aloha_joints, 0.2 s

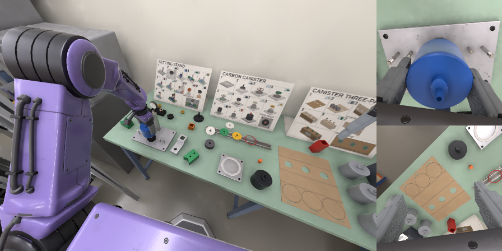R joints 170 69 49 111 64 152 -162, 351 -330 417, 0 0 -100, 64 77 0, 94. L joints 141 1 -15 102 26 -48 -33, 500 344 116, 0 0 -100, 39 92 0, 77. Torso joints 815. Base. Camera 126 19 648, 63 16 -76, 24 -97 0
[2.464, 0.019, -0.261, 1.776, 0.448, -0.829, -0.578, 0.81, 2.967, 1.196, 0.862, 1.945, 1.112, 2.649, -2.831, 1.00, 0.815, 0.000, 0.000, 0.000]

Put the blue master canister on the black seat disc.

[2.441, 0.025, -0.256, 1.773, 0.445, -0.805, -0.587, 0.71, 2.968, 1.196, 0.862, 1.945, 1.112, 2.649, -2.831, 1.00, 0.815, 0.000, 0.000, 0.000]
